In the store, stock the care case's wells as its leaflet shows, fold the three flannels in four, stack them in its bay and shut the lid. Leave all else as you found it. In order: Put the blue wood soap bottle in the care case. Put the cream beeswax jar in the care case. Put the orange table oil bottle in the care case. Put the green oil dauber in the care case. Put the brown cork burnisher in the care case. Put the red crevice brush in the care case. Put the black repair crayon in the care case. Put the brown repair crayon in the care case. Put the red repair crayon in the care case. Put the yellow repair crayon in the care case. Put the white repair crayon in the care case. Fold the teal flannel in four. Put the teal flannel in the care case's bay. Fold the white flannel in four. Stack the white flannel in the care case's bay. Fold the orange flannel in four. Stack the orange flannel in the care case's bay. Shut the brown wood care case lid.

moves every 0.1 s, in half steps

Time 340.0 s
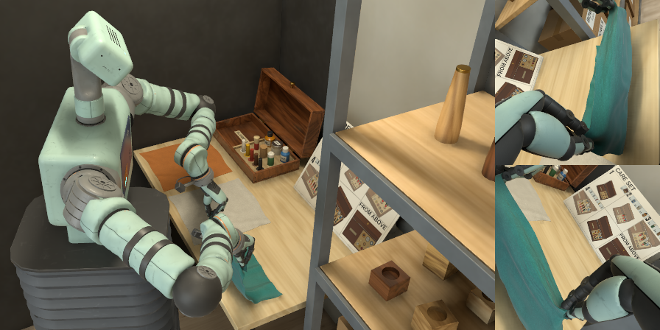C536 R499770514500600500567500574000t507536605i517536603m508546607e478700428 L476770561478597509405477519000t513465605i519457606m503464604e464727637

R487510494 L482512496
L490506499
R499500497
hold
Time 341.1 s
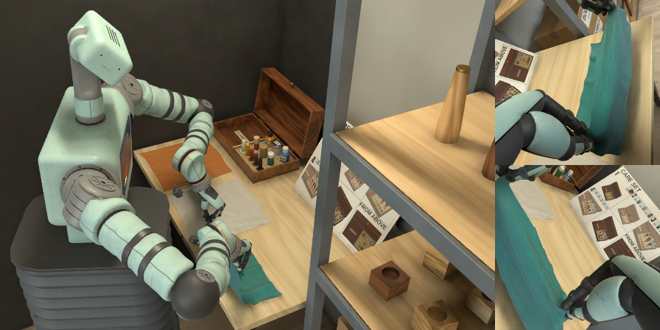C536 R497774514500600500565500576000t507536605i517536603m508546607e478701427 L474774560477597509405476519000t513465605i519457606m503464604e463729636

R513526505499492497500e507514511 L509528503499498502500
R522526510501492498500 L518528510499494502500
R527522513500492500500 L525524515499492502500
R529518514500490500500 L526522517499492502500
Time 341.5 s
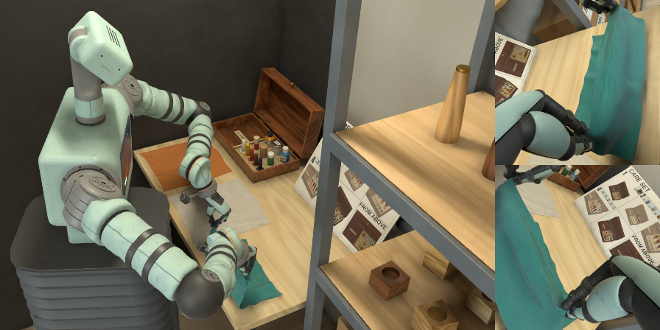C536 R502780516500600500560500580000t507536604i517536603m508546607e480704431 L479780562476597508404475515000t513465605i519457606m503464604e461731637

R529518514499490497500 L526520517499492502500
R528520516499492497500 L526520517499492502500m501507496
R529520514500492500500 L526522517500492500500
R527522513500490500500 L526524517500490500500
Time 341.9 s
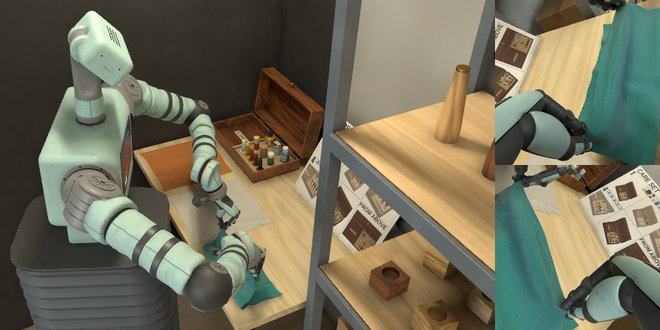C536 R508785519500600500555500583000t507536604i517536603m508546607e484705436 L485785565474596507404474510000t513465605i519457606m504463604e459731638

R525524513501490498500 L525526515499490502500
R525524513501490498500 L523528514499490502500
R524526510499490497500 L521530513500488500500
R522526510498490499500 L519530513498488499500
